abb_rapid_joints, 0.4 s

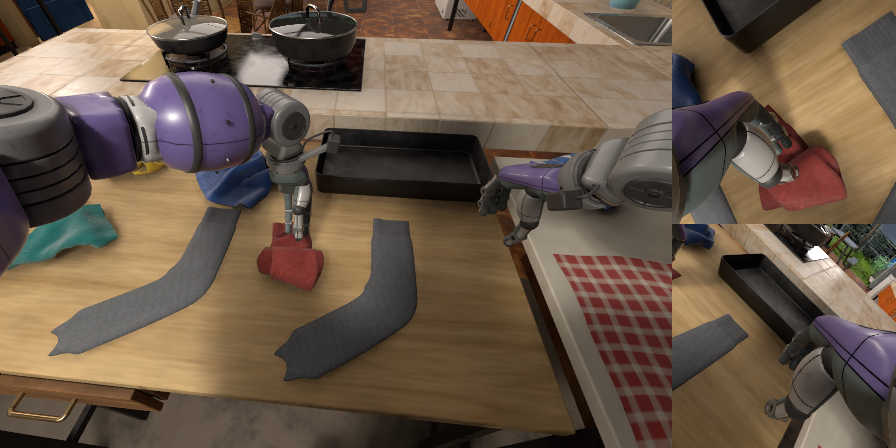R joints 120 76 -102 124 -121 55 -132, 479 -259 952, 0 0 -100, 98 19 0, 50, tips 15 15 124, 21 79 125, 4 80 125, -13 80 122. L joints 112 20 -104 68 93 -75 45, 536 70 862, -62 2 -79, -78 3 62, 22, tips 15 -29 125, 21 -66 126, 4 -65 125, -13 -66 121. Torso joints 426. Base. Head 0 49. Camera 167 0 1305, 66 0 -75, 0 -100 0
T_ROB_R: MoveAbsJ [119.7,76.0,-102.1,124.4,-121.3,54.6,-131.8], vmax, fine, tool0;
T_ROB_R: g_MoveTo 49.8;
T_ROB_R: Set_thumb [15.1,14.6,124.0];
T_ROB_R: Set_index [20.8,79.0,125.3];
T_ROB_R: Set_middle [3.9,79.7,125.0];
T_ROB_R: Set_ring [-12.6,80.3,121.8];
T_ROB_L: MoveAbsJ [112.2,19.6,-104.3,67.5,93.4,-74.6,45.5], vmax, fine, tool0;
T_ROB_L: g_MoveTo 21.8;
T_ROB_L: Set_thumb [15.1,-28.7,124.5];
T_ROB_L: Set_index [20.8,-65.6,125.6];
T_ROB_L: Set_middle [4.2,-65.3,125.3];
T_ROB_L: Set_ring [-12.8,-65.8,121.2];
Set_torso [425.7];
Set_base [0.0,0.0,0.0];
Set_head [0.1,48.7];

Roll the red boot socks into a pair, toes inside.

T_ROB_R: MoveAbsJ [119.8,76.0,-102.1,124.5,-121.3,54.7,-131.8], vmax, fine, tool0;
T_ROB_R: g_MoveTo 49.6;
T_ROB_R: Set_thumb [15.3,14.2,123.9];
T_ROB_R: Set_index [20.8,79.2,125.3];
T_ROB_R: Set_middle [3.8,79.6,124.9];
T_ROB_R: Set_ring [-12.7,80.8,121.7];
T_ROB_L: MoveAbsJ [116.7,27.1,-107.7,87.4,79.6,-65.2,58.1], vmax, fine, tool0;
T_ROB_L: Set_thumb [15.2,-28.7,124.7];
T_ROB_L: Set_index [20.8,-66.2,125.6];
